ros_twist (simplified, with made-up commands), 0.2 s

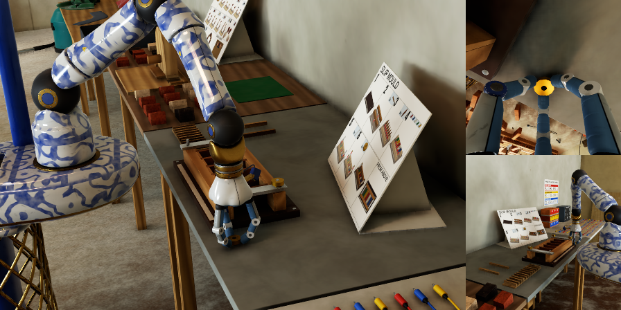R 417 -305 878, 0 0 -100, 25 -97 0, 24, tips 0 -20 146, 18 10 146, -17 10 146. Base. Camera 257 -1726 1638, 11 92 -37, 99 -15 -7

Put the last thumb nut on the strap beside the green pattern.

twist: {linear: {x: -0.001, y: 0.006, z: 0.155}, angular: {x: 0.00, y: -0.04, z: 0.09}}
gripper: {position: 0.009}
thumb: {thumb_x: 0.000, thumb_y: 0.006, thumb_z: -0.003}
index: {index_x: 0.000, index_y: 0.000, index_z: 0.000}
middle: {middle_x: 0.000, middle_y: 0.000, middle_z: 0.000}
cmd_vel: {linear: {x: 0.000, y: 0.000}, angular: {z: 0.00}}
